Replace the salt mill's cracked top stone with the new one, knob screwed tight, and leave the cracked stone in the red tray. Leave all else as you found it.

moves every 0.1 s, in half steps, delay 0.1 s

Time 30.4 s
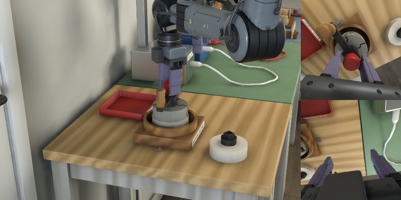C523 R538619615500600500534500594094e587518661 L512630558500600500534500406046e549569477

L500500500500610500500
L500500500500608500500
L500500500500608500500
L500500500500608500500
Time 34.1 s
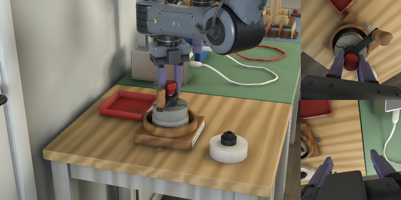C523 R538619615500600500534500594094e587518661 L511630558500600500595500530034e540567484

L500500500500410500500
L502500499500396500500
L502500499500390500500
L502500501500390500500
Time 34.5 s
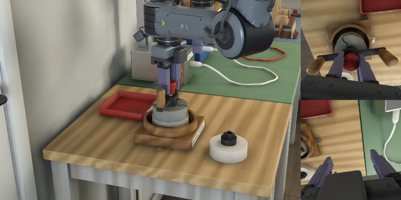C523 R538619615500600500534500594094e587518661 L511630558500600500554500584034e544568481

L502500501500390500500
L502500501500390500500
L502500501500390500500
L503500503500390500500
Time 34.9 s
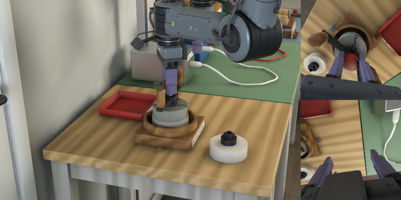C523 R538619614500600500534500594094e587518661 L511630558500600500473500596034e547569477

L503500503502388499500
L503500503502390499500
L502500506502390499500
L502500506502390499500
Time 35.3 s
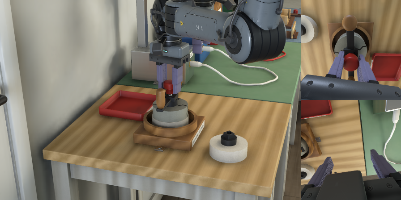C523 R538619614500600500534500594094e587518661 L511630558500600500410500543034e548569476

L502500506502390499500
L500500506502390499500
L500500506500390500500
L500500506500388500500
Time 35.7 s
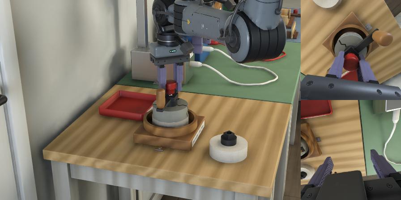C523 R538619614500600500534500594094e587518661 L512630558500600499408500461034e549569476

L499500504502390501500
L497500505502390501500
L497500505500390500500e496496530
L497500505500390500500
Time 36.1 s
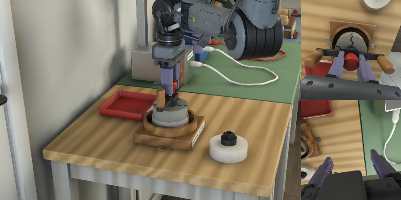C523 R538619614500600500534500594094e587518661 L512630558500600500469500405034e548569479

L497500503501390502500
L497500503501388502500
L497500503500390500500
L498500501500390500500e502496516
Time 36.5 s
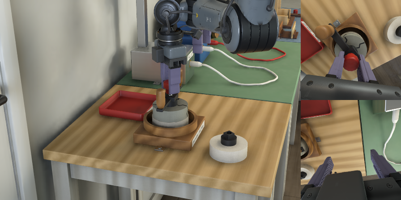C523 R538619615500600500534500594094e587518661 L512630558500600500550500414034e548567485

L498500501500390500500e501500502
L498500501500390500500e499500498
L498500501500390500500e499500498
L500500500500388500500e500500500
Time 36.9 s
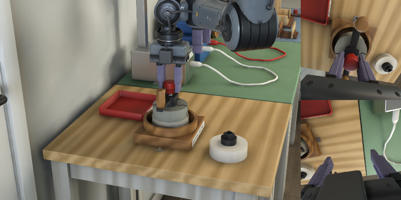C523 R538619615500600500534500594094e587518661 L512630558500600500598500480034e548567487

L500500500500390500500e498500501
L500498500500402500500e498500501
L500498500500426500500e498500499
L500496500500454500500
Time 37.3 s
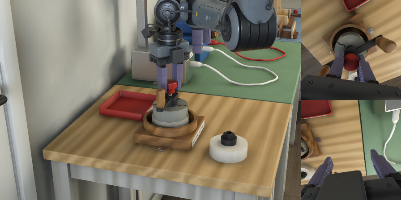C523 R538619615500600500534500594094e587518661 L511630558500600500584500555034e548567487

L500496500500480500500
hold
hold
L500500500500500500500e498502492
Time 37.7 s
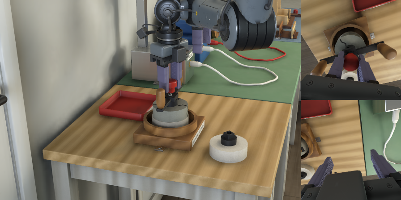C523 R538619615500600500534500594094e587518661 L511629558500600500575500566034e547567487

Le498504484
Le500504479
hold
Le503504481
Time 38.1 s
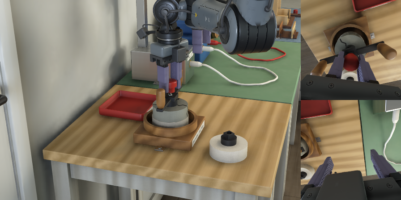C523 R538619615500600500534500594094e587518661 L511629558500600500575500566034e547568484

hold
R496500493500496500462 L500492500e499502482
R490500478500488500500 L500476500
R479502454500474500500 L491468496
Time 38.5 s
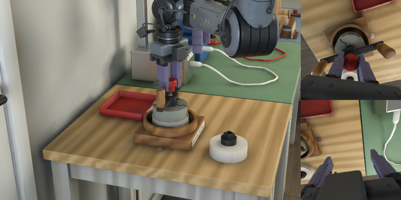C523 R538619613500600500531500595094e587518660 L511628558500600500575500566034e547568481

R467504434500456500500 L473472491500502500500
R459504420500438500500 L448482485500504500500
R457502412500426500500 L423498476500506500500
R459502412500420500500e408522453 L407514472500510500500
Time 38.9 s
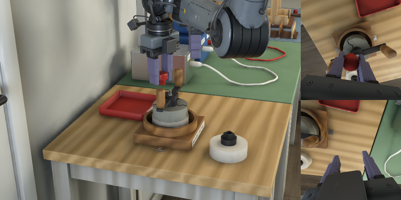C523 R530620598500600500493500600056e575525655 L503623556500600500576500564034e542568479

R458502416500418500500e400502453 L401530471500512500500
R459502418500416500500e400496447 L399542472500512500500
R460502416500416500500e400488438 L401550471501512502500
R460502414500422500500e409490432 L407562472501510502500
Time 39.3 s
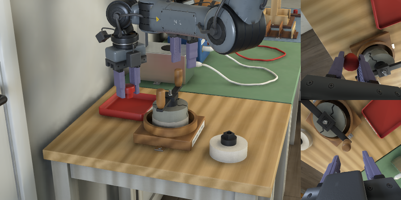C523 R521620579500600500434500575056e554528644 L481630549501600500582499557034e541567485

R460500416500434500500e425498430 L416574473501510502500e463486533
R468500428500450500500 L432580479501510502500e454486521
R477500448500468500500 L453582486501508502500e451482518
R486500471500484500500 L472574495501506502500e455480519
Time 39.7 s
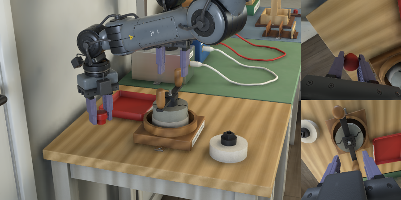C523 R513620562500600500408500538056e536527629 L464647544501600500586500551034e533563492

R493500489500494500500 L487556499
L498534501
hold
L500502500
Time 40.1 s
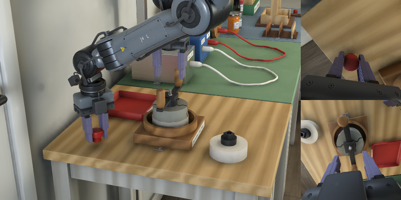C523 R512620559500600500406500534056e534527625 L462658544500600500587500549034e525560496

hold
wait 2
R500516494
R499534490
R498546492
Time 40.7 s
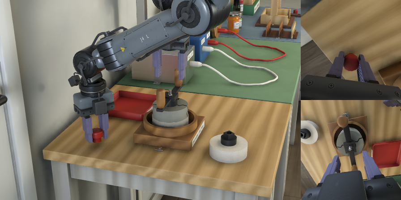C523 R512622559500600500406500534056e534527624 L462658544500600500587500549034e525560496

R499552498
R500550500
R500540500
R500520500
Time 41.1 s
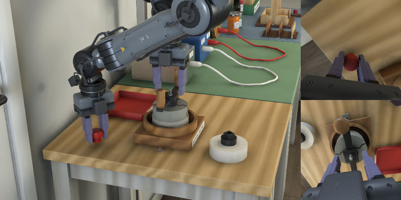C523 R512633558500600500406500534056e535532621 L462658543500600500587500549034e525560496

R500506500
hold
hold
R500500500498500501460
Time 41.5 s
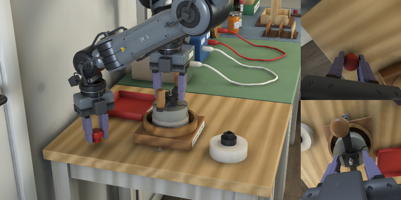C523 R511635558500600500406500534056e536534620 L462658543500600500587500549034e525560496

R501500502498500501460
R501500502500500500460
hold
hold
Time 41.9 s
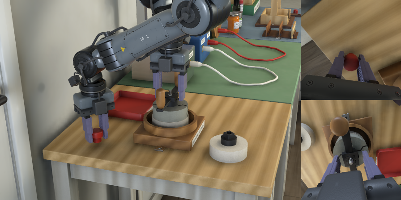C523 R512635558500600500406500534050e536534621 L462658544500600500587500549034e525560496

R500500500500500500460
R500500500500500500490
R500500500500500500490
R500496500500500500490
R500482500
R500464500500502500500
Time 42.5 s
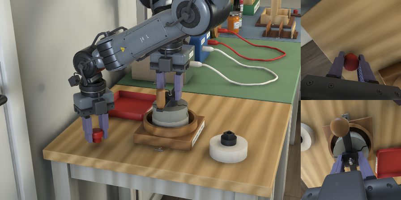C523 R512635558500600500406500534036e536534621 L462658543500600500587500549034e525560496

R501454502500508500500
R504450507500514500500
R515458523500528500500
R527470538500542500500e524490543
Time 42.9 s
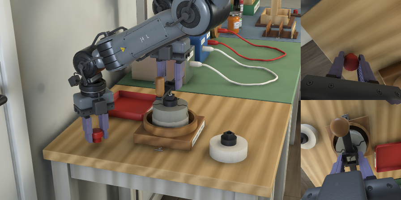C523 R512626559500600500408500539036e536531624 L462658543500600500587500549034e525560496

R540490553499558498500e542496553
R546504562499574498500e560504558
R549518563500584500500
R544526561500588500500
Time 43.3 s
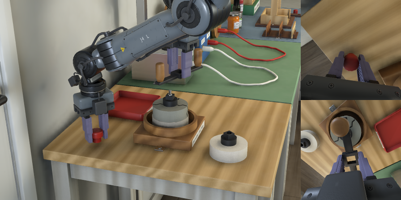C523 R520623570500600499434501575036e545530635 L462658543500600500587500549034e525560496

R540532555500588500500
R537538550500586500500
R534544547500586500500e560512523
R533548545499588498500e557510518
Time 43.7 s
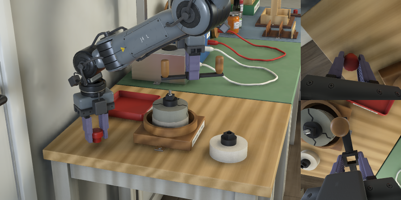C523 R529630582500600500496500600036e562534644 L462658543500600500587500549034e525560496

R530554541500588500500e557514511
R527564538500588500500e555520504
R523576531500586500500e548528493
R517580524500578500500
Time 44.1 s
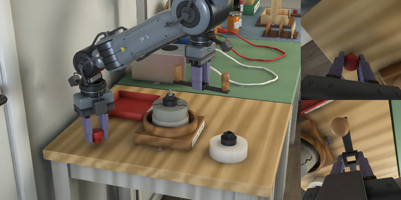C523 R536643591500600500561500579036e574537646 L462658543500600500587500549034e525560496

R511572516500556500500e537536475
R504558507501534502500e535538470
R502538501501516502500e525528477
R500520500e513516486
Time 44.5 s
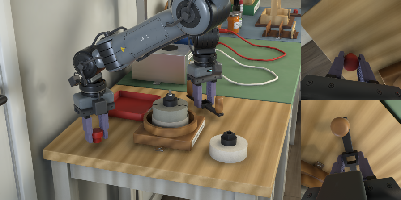C523 R539660595500600500589500545036e582545641 L462658543500600500587500549034e525560496

R498506501
hold
R500500500
hold
hold
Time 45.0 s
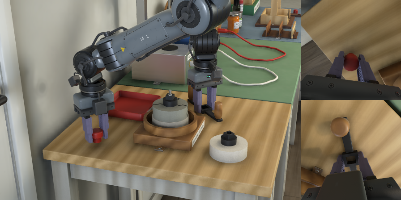C523 R539662595500600500590500543036e584547639 L462658543500600500587500549034e525560496

Re524514489
R499500498e546526477
Re554528471
Re553528465
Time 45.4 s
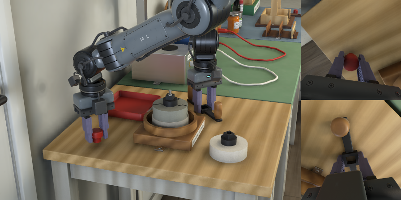C523 R539662595500600500590500543036e589550637 L462658543500600500587500549034e525560496

Re551526461
Re548526458
R500500500e547526454
Re544524448
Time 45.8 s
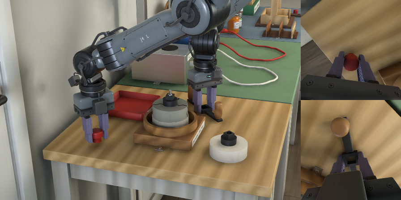C523 R539662595500600500590500543036e600556628 L462658543500600500587500549034e525560496

Re543522445
Re538522442
Re535520439
Re531516438
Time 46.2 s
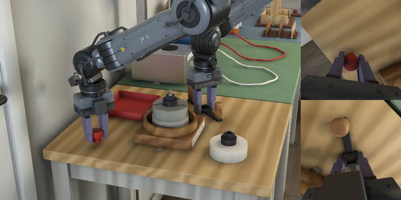C523 R539662595500600500590500543036e610561616 L462658543500600500587500549034e525560496

Re526514437
Re522512436
R500500500e518510437
Re514508438
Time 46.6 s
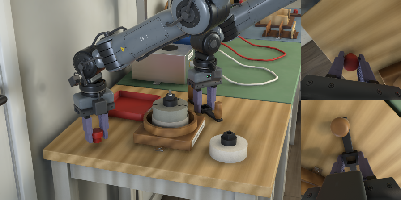C523 R539662595500600500590500543036e616564602 L462658543500600500587500549034e525559496

Re510508437
Re504506441
Re501504442
Re497502451
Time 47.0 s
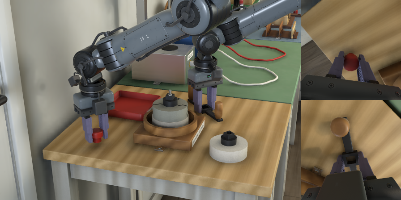C523 R539662595500600500590500543036e619566589 L462658543500600500587500549034e525560496

R499500498
hold
hold
R500498500
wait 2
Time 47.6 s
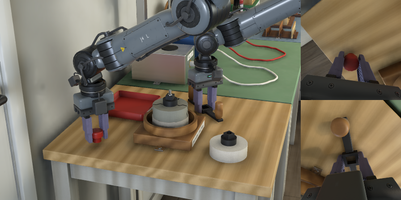C523 R539662595500600500590500543036e619566582 L462658543500600500587500549034e525559496

hold
R498500501500500500526
hold
hold
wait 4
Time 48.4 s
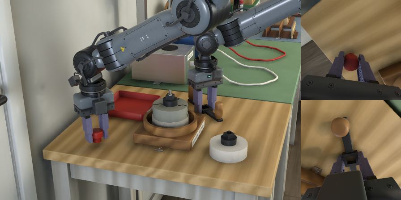C523 R539662595500600500590500543043e619566582 L462658543500600500587500549034e525559496

hold
hold
R500484500500502500500
R499462498500504500500
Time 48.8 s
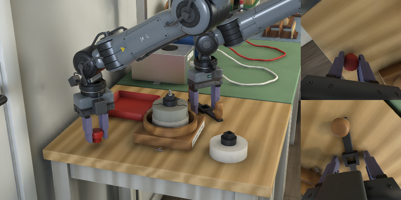C523 R539662595500600500590500543062e619566582 L462658543500600500587500549034e525559496

R492436488500506500500
R480414474500512500500
R467404457500518500500
R457406441500520500500
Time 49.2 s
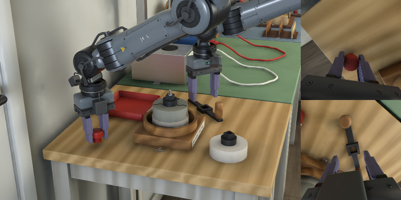C523 R537649592500600500593500538062e622565580 L462658544500600500587500549034e525559496

R447416429500522500500
R441428421499524498500
R435444414499524498500
R434464412500522500500
